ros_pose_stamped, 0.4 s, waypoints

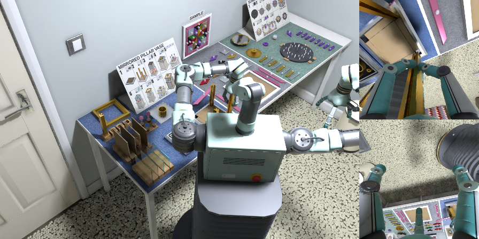R 304 -452 254, 0 0 -100, 0 100 0, 142, tips 0 -82 147, 71 41 147, -71 41 147. L 516 -29 110, 0 1 -100, 74 -67 -1, 10, tips 0 6 145, 15 -7 146, -16 -7 146. Base. Camera -768 202 1329, 68 3 -73, 5 -100 1
right_pose: {position: {x: 0.3039, y: -0.4520, z: 0.2543}, orientation: {x: 0.000, y: -1.000, z: 0.000, w: 0.001}}
right_gripper: {position: 0.1421}
right_thumb: {thumb_x: 0.0000, thumb_y: -0.0819, thumb_z: 0.1467}
right_index: {index_x: 0.0707, index_y: 0.0408, index_z: 0.1467}
right_middle: {middle_x: -0.0707, middle_y: 0.0408, middle_z: 0.1467}
left_pose: {position: {x: 0.5161, y: -0.0289, z: 0.1096}, orientation: {x: -0.913, y: -0.408, z: 0.000, w: 0.005}}
left_gripper: {position: 0.0105}
left_thumb: {thumb_x: 0.0000, thumb_y: 0.0062, thumb_z: 0.1454}
left_index: {index_x: 0.0146, index_y: -0.0069, index_z: 0.1456}
left_middle: {middle_x: -0.0157, middle_y: -0.0074, middle_z: 0.1457}
base: {forward: 0.0000, left: 0.0000, turn_left: 0.000}

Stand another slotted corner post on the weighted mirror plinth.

right_pose: {position: {x: 0.3038, y: -0.4515, z: 0.2545}, orientation: {x: 0.000, y: -1.000, z: 0.000, w: 0.000}}
right_thumb: {thumb_x: 0.0000, thumb_y: -0.0818, thumb_z: 0.1467}
right_middle: {middle_x: -0.0707, middle_y: 0.0408, middle_z: 0.1468}
left_pose: {position: {x: 0.5174, y: -0.0336, z: 0.1070}, orientation: {x: -0.913, y: -0.407, z: -0.001, w: 0.003}}
left_gripper: {position: 0.0000}
left_thumb: {thumb_x: 0.0000, thumb_y: -0.0066, thumb_z: 0.1376}
left_index: {index_x: -0.0052, index_y: 0.0030, index_z: 0.1337}
left_middle: {middle_x: 0.0026, middle_y: 0.0031, middle_z: 0.1347}
base: {forward: 0.0002, left: 0.0000, turn_left: 0.000}
